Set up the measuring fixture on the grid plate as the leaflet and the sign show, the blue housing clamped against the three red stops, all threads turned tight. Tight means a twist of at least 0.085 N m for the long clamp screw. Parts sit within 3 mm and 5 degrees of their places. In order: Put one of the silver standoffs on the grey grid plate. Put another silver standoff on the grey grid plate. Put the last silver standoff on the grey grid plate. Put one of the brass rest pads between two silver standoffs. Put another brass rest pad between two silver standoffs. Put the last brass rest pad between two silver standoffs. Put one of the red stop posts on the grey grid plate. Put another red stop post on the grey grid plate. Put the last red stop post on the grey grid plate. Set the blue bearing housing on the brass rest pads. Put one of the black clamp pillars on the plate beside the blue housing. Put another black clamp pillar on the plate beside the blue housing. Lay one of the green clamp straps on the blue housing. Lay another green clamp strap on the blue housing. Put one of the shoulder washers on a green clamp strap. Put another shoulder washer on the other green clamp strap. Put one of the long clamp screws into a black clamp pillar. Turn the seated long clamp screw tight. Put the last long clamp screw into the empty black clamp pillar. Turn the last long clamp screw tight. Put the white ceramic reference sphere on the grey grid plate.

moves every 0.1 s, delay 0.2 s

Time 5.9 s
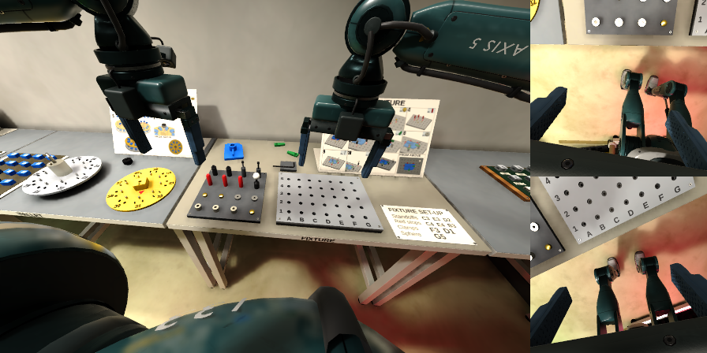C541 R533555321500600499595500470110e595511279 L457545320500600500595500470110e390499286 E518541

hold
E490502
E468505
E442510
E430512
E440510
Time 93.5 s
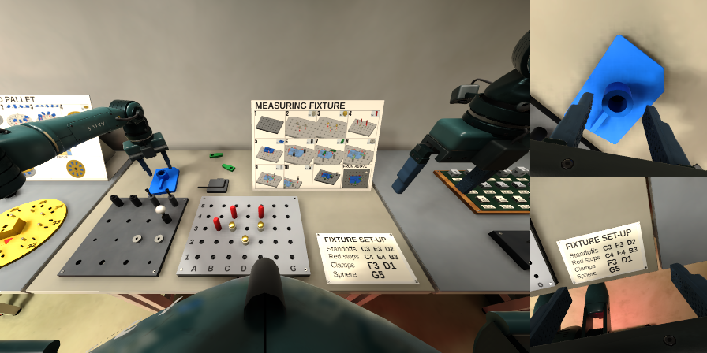C544 R576561306500600500600500501110e631528259 L403607370500600500582500557056e395541296 E500544

L501507499
L500514498
L500517498
L500515499500500500460
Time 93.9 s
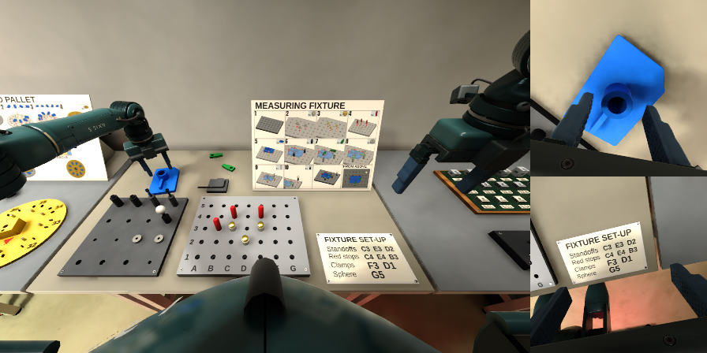C544 R576561306500600500600500501110e631528260 L404608370500600500582500557056e395541296 E500544

L500509500500500500460
L500503501500500500460
L500500500500500500460
hold
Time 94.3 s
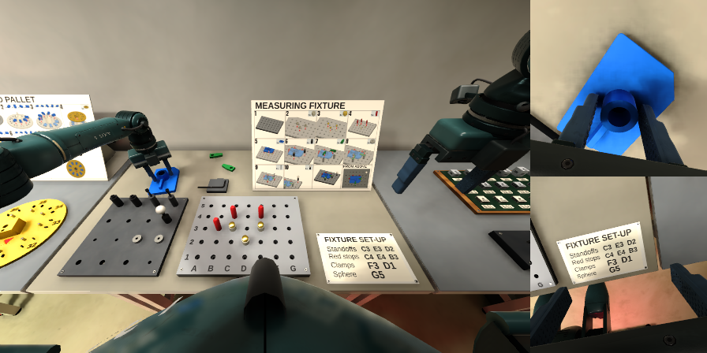C544 R576561306500600500600500501110e631528259 L403614370500600500582500557037e395544297 E500544

hold
L500499500
L500492500500502500500
L501482500500505500500
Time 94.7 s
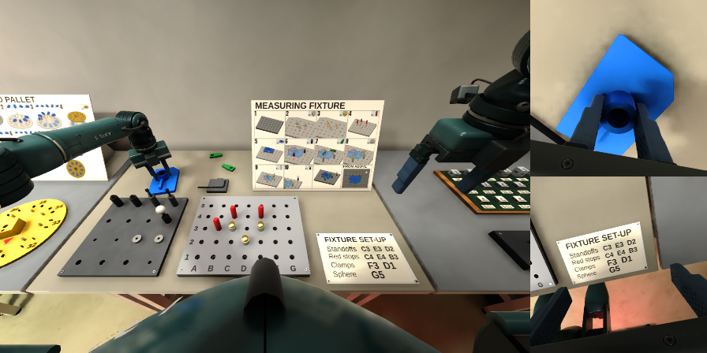C544 R576561306500600500600500501110e631528259 L403614370500600500582500557033e395544296 E500544

L502467499500512500500e496481498
L504456497500518500500
L512452491500522500500
L522457485500524500500
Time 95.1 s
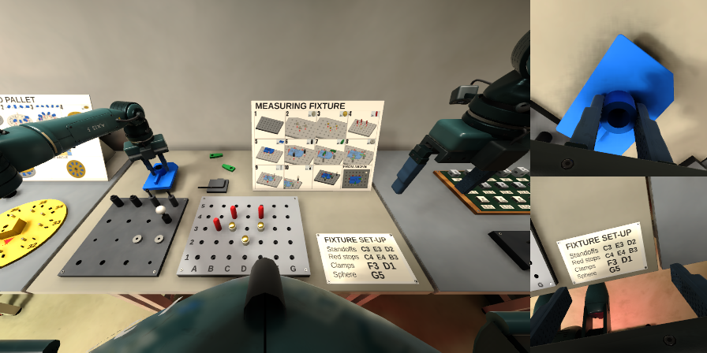C544 R576562306500600500600500501110e631529259 L404603369500600500590500543033e393538295 E500544

L533468478500525500500
L541480472500525500500
L544491469500525500500
L546496469499525500500
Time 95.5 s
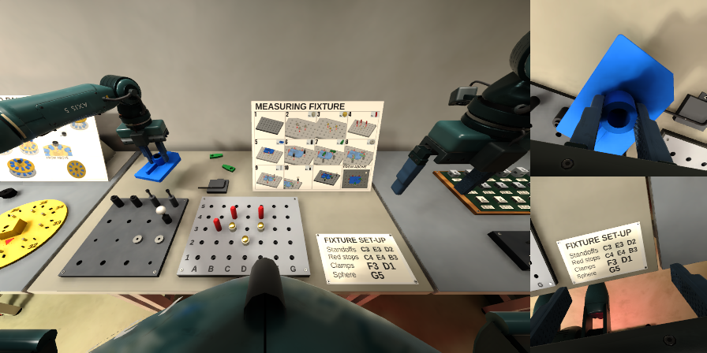C544 R576562306500600500600500501110e631529259 L415590362499600501599501513033e390533292 E500544

L546500469499525500500
L546500468499525499500
L545500468499524499500e505496504
L546500468500524500500
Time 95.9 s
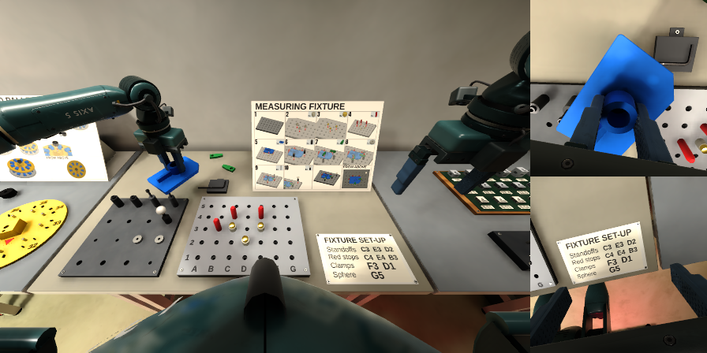C544 R576562306500600500600500501110e631529259 L436588348499600501596501472033e388532290 E500544

L546500469500525500500
L546500469500525500500
L545500469499525500500
L545500469499525500500
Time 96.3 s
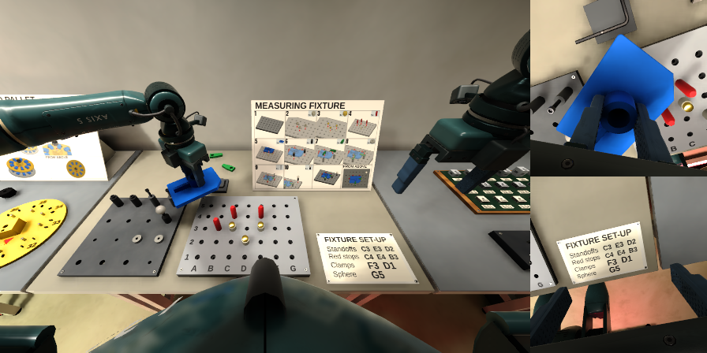C544 R576561306500600500600500501110e631528259 L453588336499600501582501443033e391530293 E500544

L546500469499525499500e524497517
L545502469500524499500e529497518
L543506470500521500500e531499518
L538512474500516500500e530502516
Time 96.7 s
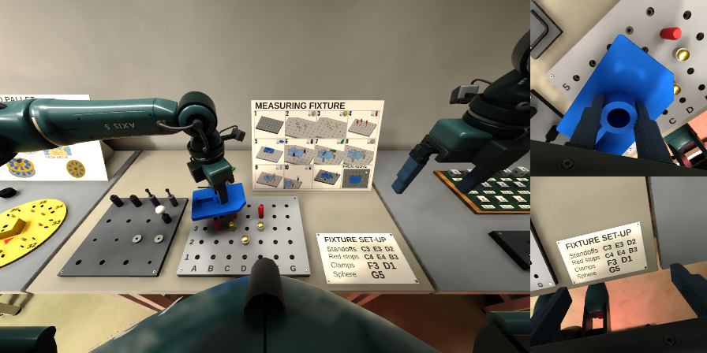C544 R576562306500600500600500501110e631528259 L473588323500600500556500417033e400529300 E500544

L526517482500509500500e521506511
L514517490
L506511496
hold
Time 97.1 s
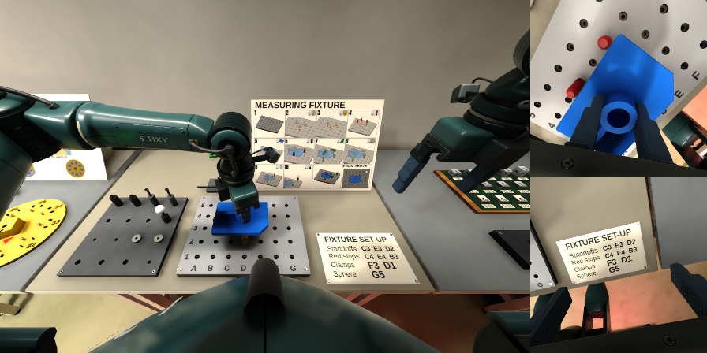C544 R576561306500600500600500501110e630528260 L487593314499600501539501408033e412529306 E500544

hold
hold
L499507501499500499500
L499514502
L499517501
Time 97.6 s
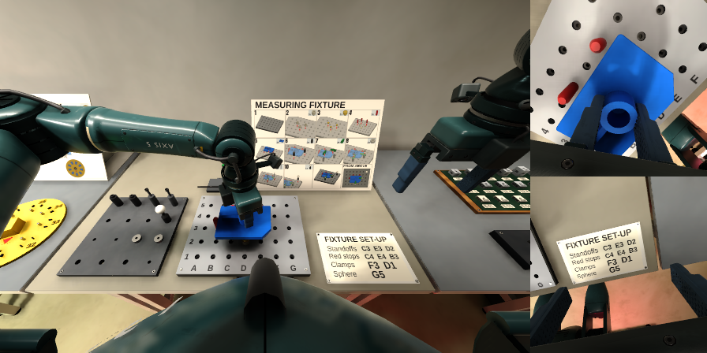C544 R576561306500600500600500501110e631528260 L488595313499600501539501408033e414531307 E500544

L499515501
L499510501
L498505501
L498501502
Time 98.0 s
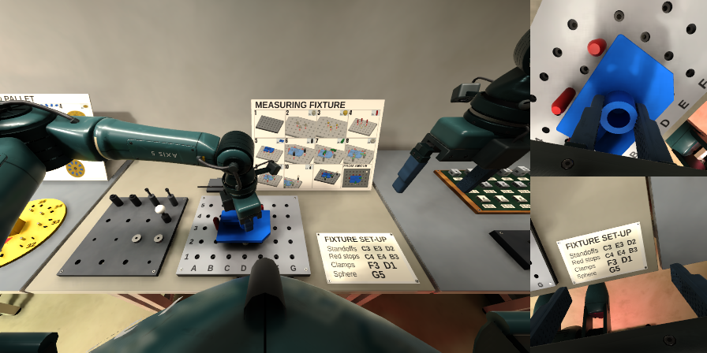C544 R576561306500600500600500501110e631528260 L487601314500600500539500408033e413534307 E500544

hold
L499500501
hold
hold
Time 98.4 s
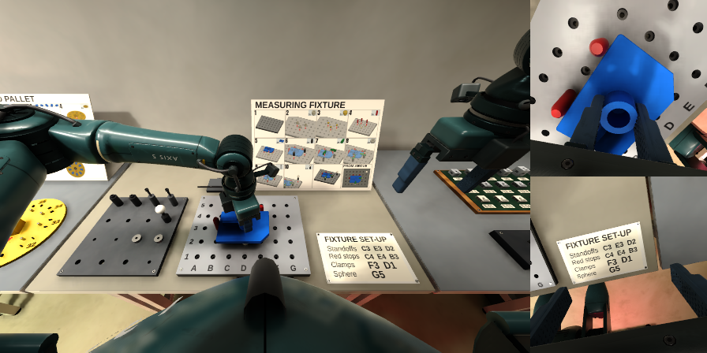C544 R576561306500600500600500501110e631528260 L487603315500600500539500408033e413535307 E500544

hold
L500501501500500500521
hold
hold
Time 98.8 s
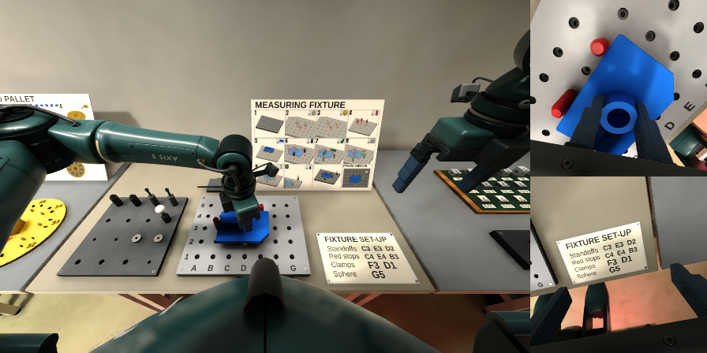C544 R576561306500600500600500501110e631528260 L486603315500600500539500408033e413535307 E500544

hold
L500499499
L500493499
L500485500
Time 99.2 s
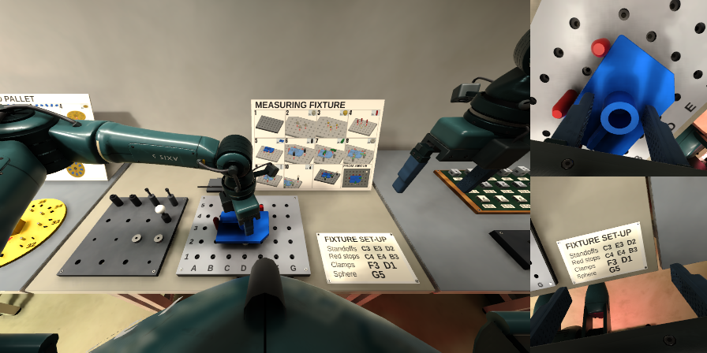C544 R576561306500600500600500501110e631528260 L486603315500600500539500408054e413535307 E500544

L500480500
L498479500500498500500
L485480504500492500500
L470483507500485500500
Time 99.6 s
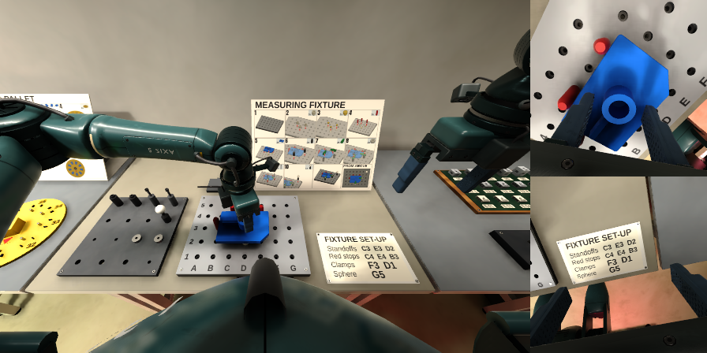C544 R576561306500600500600500501110e631528260 L486598315500600500539500408054e412533307 E500544

L457489510500480500500
L451493512500477500482e460496474
L449497512499476501500e460496471
L448498512500476501500
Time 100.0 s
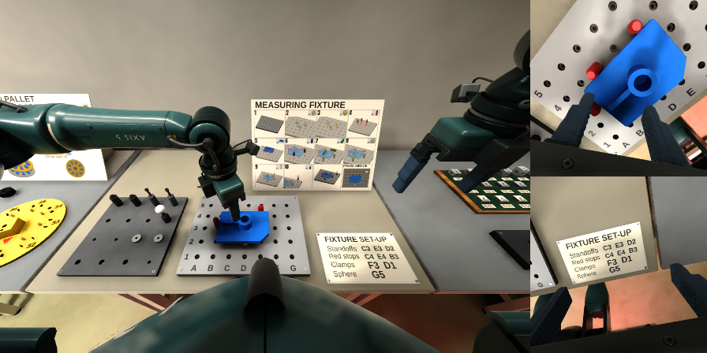C544 R576561306500600500600500501110e631528260 L475590317501600500556500417054e402530301 E500544

L448499512500476501500
L448500512500476500500
L448500513500476500500
L448500513500476501500
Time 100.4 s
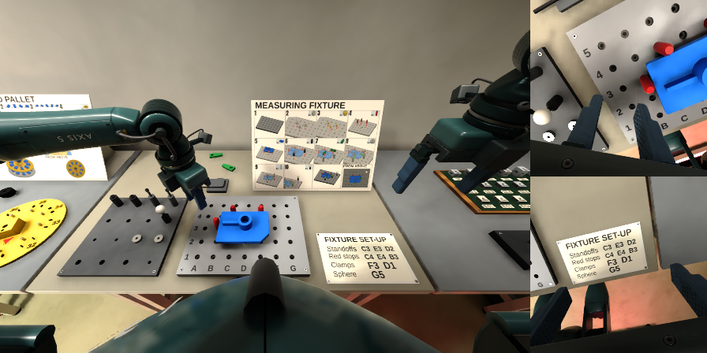C544 R576561306500600500600500501110e631528259 L453590322500600500581500442036e386530288 E500544

L448500513500476501500
L448501512500476500500
L448500512500476500500e488501478
L448500513500476501500e491499482
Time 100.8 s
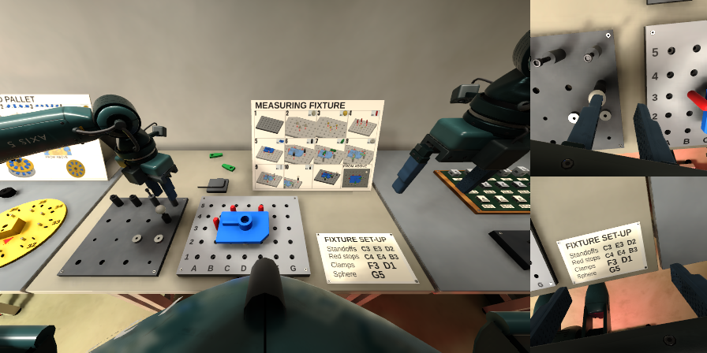C544 R576561306500600500600500501110e631528259 L431590327500600500596500474036e376532275 E500544

L448501513500477501500
L448503512500476500500
L448506512500476500500
L451510512500478501500
